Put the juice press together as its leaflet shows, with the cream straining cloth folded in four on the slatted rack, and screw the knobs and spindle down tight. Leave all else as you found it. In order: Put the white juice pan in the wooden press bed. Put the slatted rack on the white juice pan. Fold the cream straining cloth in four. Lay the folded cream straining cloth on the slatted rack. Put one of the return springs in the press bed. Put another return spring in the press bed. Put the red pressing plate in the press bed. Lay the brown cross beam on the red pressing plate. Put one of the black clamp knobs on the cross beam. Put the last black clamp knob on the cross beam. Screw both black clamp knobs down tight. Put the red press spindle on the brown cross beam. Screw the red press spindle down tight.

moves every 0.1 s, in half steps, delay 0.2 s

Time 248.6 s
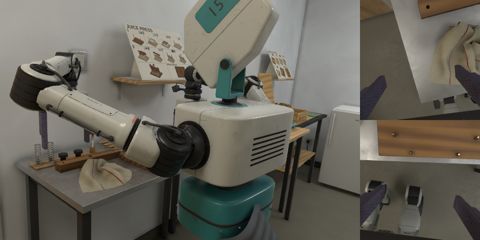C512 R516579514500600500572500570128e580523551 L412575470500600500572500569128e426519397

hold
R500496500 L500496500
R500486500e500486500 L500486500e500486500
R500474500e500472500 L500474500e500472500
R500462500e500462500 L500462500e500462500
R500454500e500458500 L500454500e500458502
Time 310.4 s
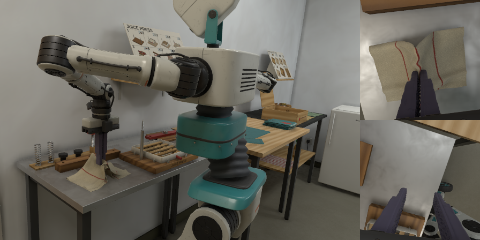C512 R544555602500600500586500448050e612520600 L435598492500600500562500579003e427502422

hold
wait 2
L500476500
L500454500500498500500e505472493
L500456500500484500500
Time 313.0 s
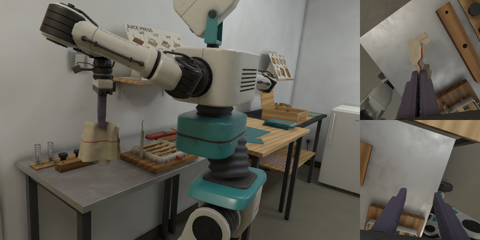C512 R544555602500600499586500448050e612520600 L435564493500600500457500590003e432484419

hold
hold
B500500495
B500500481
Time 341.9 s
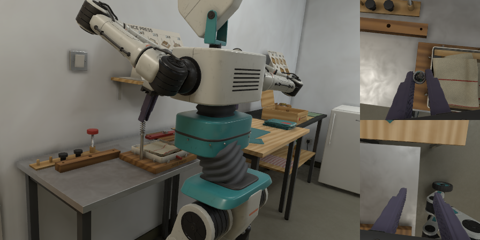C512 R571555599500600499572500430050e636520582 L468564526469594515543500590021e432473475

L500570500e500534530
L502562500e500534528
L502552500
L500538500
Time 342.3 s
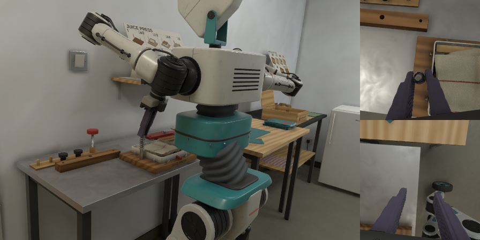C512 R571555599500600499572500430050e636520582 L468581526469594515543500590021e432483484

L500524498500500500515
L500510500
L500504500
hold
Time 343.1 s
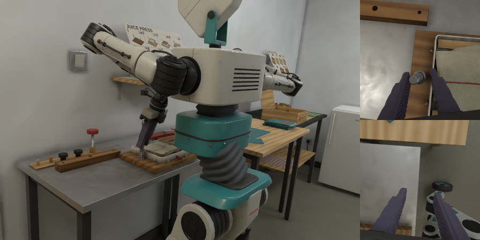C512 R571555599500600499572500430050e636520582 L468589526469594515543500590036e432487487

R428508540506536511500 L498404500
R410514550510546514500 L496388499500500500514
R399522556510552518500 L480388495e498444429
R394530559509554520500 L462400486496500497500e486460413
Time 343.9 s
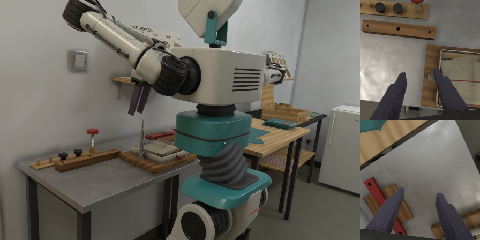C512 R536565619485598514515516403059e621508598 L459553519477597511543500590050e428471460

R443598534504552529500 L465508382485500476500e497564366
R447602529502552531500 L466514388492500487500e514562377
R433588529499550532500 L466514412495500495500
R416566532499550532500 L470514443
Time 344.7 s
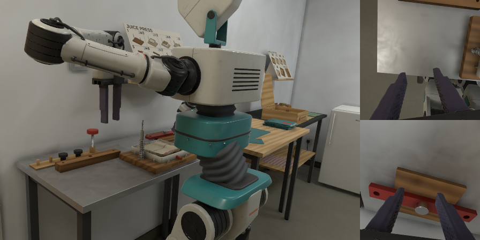C512 R502597634464587534438505422059e598512609 L445555483500600501543499590050e427495410

R470492514
hold
L500500500
hold
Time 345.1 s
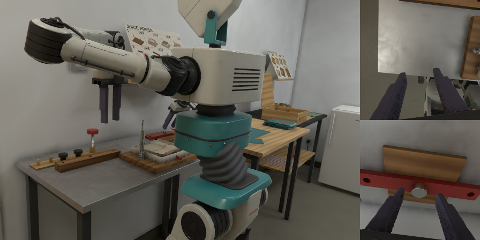C512 R491595638461585536432500427059e588513612 L445555483500600500543500590050e427494410

R500504502
R490522511
R481538519
R483538520
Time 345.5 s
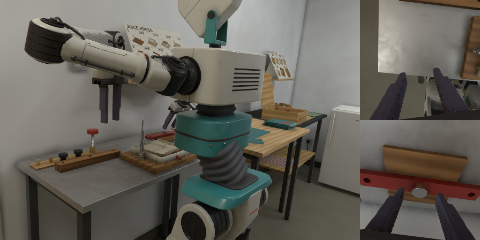C512 R491597639461585536432500427059e587514612 L445555483500600500543500590050e427494410

R488528512
R493514507
R498504502
hold
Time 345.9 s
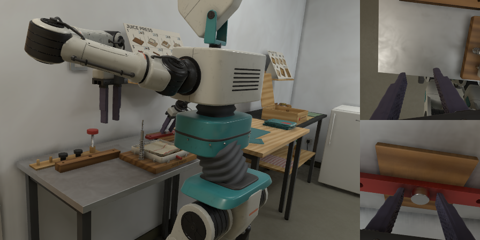C512 R487603642461585536432500427059e583517612 L445555483500600500543500590050e427494410

R500500500500500500460
R500500500500500500460
R500500500500500500460
hold
R500500500500500500460
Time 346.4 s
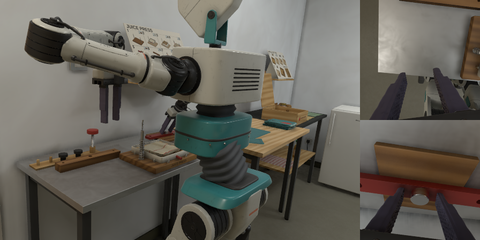C512 R487603642461585536432500427059e583517612 L445555483500600500543500590050e427494410

hold
R500496500
R500480500
R500464500
R496466501
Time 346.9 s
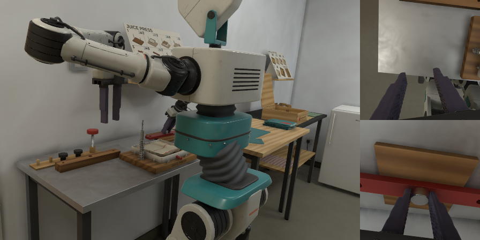C512 R488603642461585536432500427033e583517612 L445555483500600500543500590050e427494410

R500482500
hold
hold
hold
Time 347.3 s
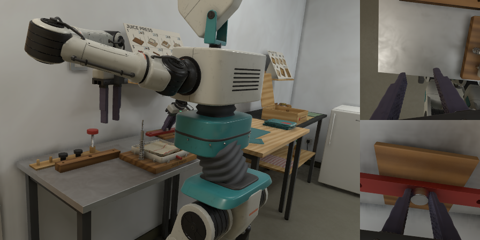C512 R488599642462585536432500427033e584515612 L445555483500600500543500590050e427494410

hold
R498494498
hold
R498494500
hold
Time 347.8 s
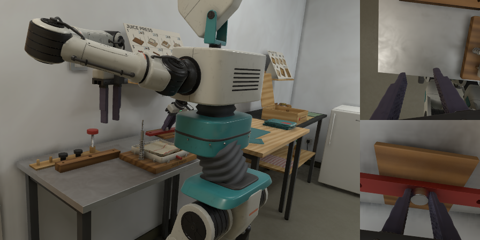C512 R488598642461585536432500427033e584515612 L445555483500600500543500590050e427494410

hold
hold
R523490479
R549484457
R567480445e567490485
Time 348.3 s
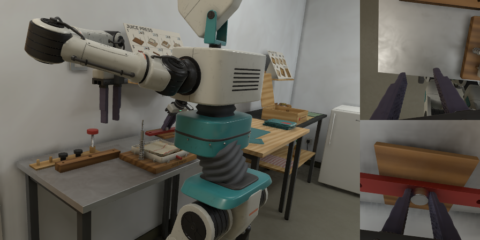C512 R487598642461585536432500427033e584515612 L445555483500600500543500590050e427494410

R569478439e567486481
R561468442
R544448446
R515416456
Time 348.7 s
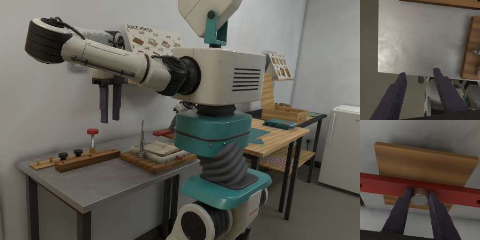C512 R502594630461585536432500427033e601513608 L445555483500600500543500590050e427494410

R488392460
R472384456500498500500
R470388445502496500500
R467396433502496502500e456458512
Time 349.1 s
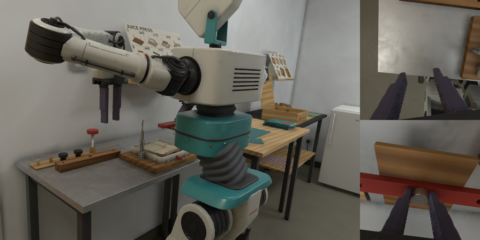C512 R504575620462585536432500427033e603508608 L445555483500600500543500590050e427494410

R465406422500496502500e444450512
R465418410500496500500e428450512
R462432398500496500500e414448510
R462450387e400446504
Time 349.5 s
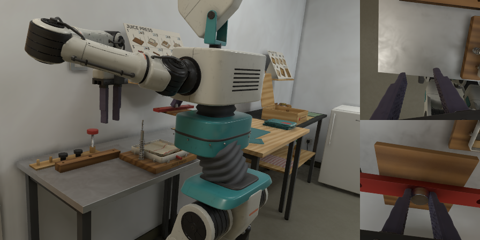C512 R497553604461585535434500425033e590498610 L445555483500600500543500590050e427494410

R465466382500496502500e392446492
R469486378e385452483
R473500379e377458472
R479518382e371466457
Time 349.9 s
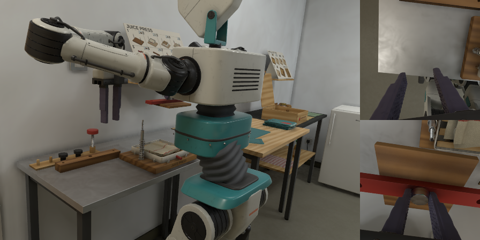C512 R490545583460585534435500424033e573489610 L445555483500600500543500590050e427494410

R484530389500498500500e378476450
R494532414e405490456
R502528444e440500469
R504516472e472502486
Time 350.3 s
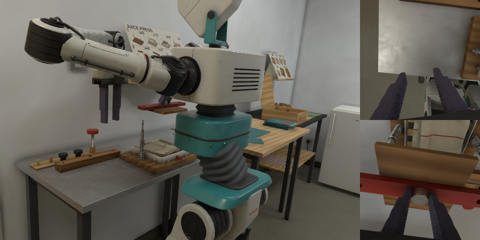C512 R486548557460585535435500424033e545481601 L445555483500600500543500590050e427494410

Re493500495
hold
hold
R500514500
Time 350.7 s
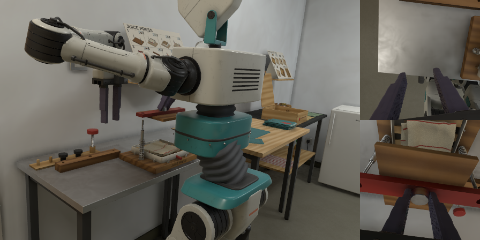C512 R486553549460585534436500423033e536482596 L445555483500600500543500590050e427494410

R502532500
R502540498
R500540498
R500536498
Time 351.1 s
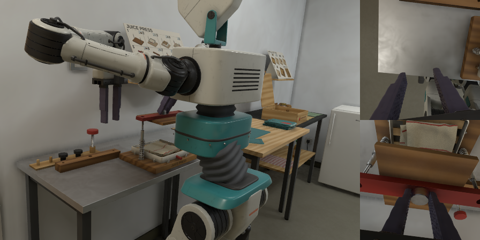C512 R486559549459585534436500423033e534485596 L445555483500600500543500590050e427494410

R502528500
R502516500
hold
hold
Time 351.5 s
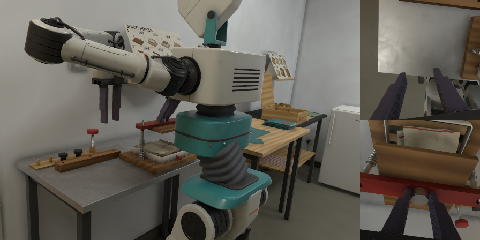C512 R486566549460585534436500423033e532489596 L445555483500600500543500590050e427494410

hold
R502500500500500500500
R502506498
R500508498
R500506498500500500500
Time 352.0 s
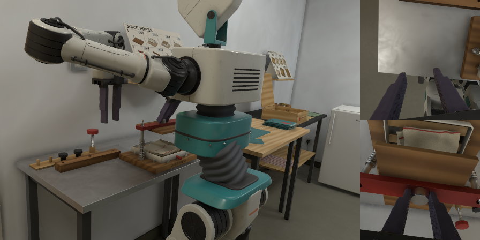C512 R487567549460585534436500423033e532490597 L445555483500600500543500590050e427494410

hold
R500498500
hold
hold
R500520500e492508497
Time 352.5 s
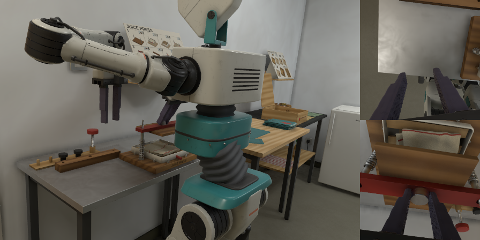C512 R486569549460585533436500423033e531491597 L445555483500600500543500590050e427494410

R500544500e486522498
R500542498e484522496
R500530500500500500523
R500514500
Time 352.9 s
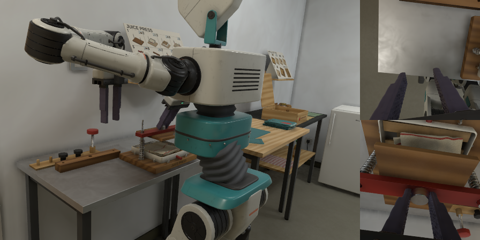C512 R486575549460585533436500423033e530494596 L445555483500600500543500590050e427494410

hold
hold
hold
hold
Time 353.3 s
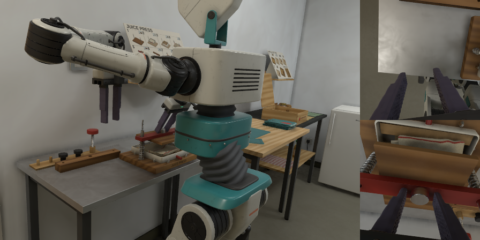C512 R486578549460585533436500423056e529496596 L445555483500600500543500590050e427494410

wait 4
R502502500
hold
hold
R500474500 L490510513500488500510
R493448503501498496495 L480524527500476500500
R469446516502484486500 L472536542500464500500
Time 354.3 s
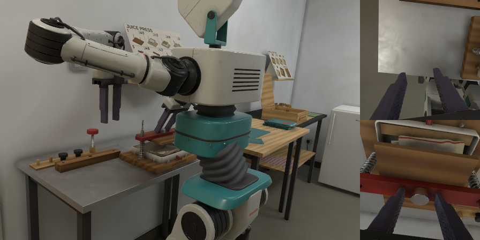C512 R486575549460585533436500423056e529495596 L444556484500600500540500592050e426494411

R449452529503466476500 L462546555500452500500
R456450552504454470500 L454554568500444500500e479492562
R479446572504448470500 L449560575502438500500e480496570
R523452578504444470500 L446562577502434502500e481502574
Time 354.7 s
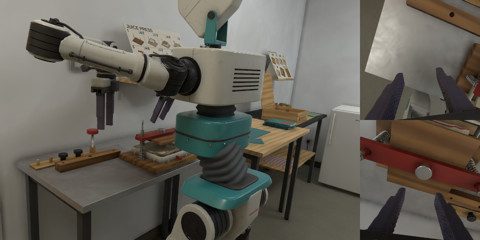C512 R479565554466590529451510413050e535489598 L437565494501600499512501599060e423494419

R560462575502442472500 L446564577502434502500e483510574
R583472571500444474500 L447566575502434502500e487516575
R592482564500444474500 L449568571502436502500e491522576
R597488558498442473500 L457560562502444502500e495526564
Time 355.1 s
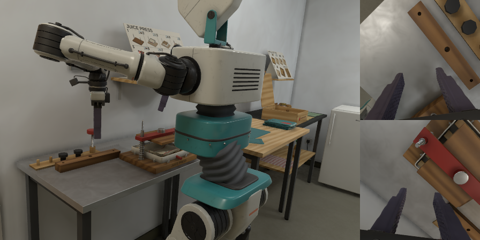C512 R489555573478596517500517402050e562487608 L423581512501600499457501590060e418495440

R601490555496440475500 L464552551504454501500e498524552
R606494552495440477500 L477540535504466501500
R606496550493442477500 L485526522502478502500
R603500545493448481500 L492512511502488502500
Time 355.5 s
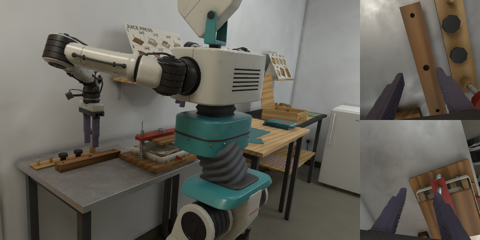C512 R511552585490599507546511412050e586493610 L416593523501600499428501569060e417500453

R597504544492458485500 L497504504
R594508546495474489500
R590510545
R573512537
